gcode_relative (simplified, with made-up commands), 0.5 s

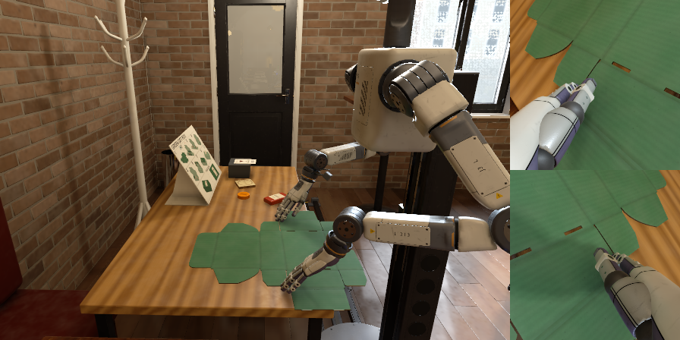R 255 -205 815, -22 -10 -97, 88 40 -25, 30, tips 56 104 74, 27 144 97, 5 154 102, -17 145 97, -40 121 88. L 253 246 815, -23 9 -97, -92 32 24, 30, tips 55 -104 75, 27 -143 97, 3 -153 102, -17 -145 97, -39 -121 88. Base. Camera 417 995 1413, 2 -94 -33, -100 -2 0

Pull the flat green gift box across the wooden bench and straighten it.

T1 G91 G1 X-2.4 Y-0.2 Z0.3 A0.0 B0.0 C0.0 S27.9
T1 M100 (middle) -1.1 -0.2 0.2
T1 M100 (little) 0.5 -2.8 2.5
T2 G91 G1 X-0.3 Y-0.3 Z0.0 A0.1 B0.0 C-0.7 S27.9
T2 M100 (middle) 2.0 0.6 0.4
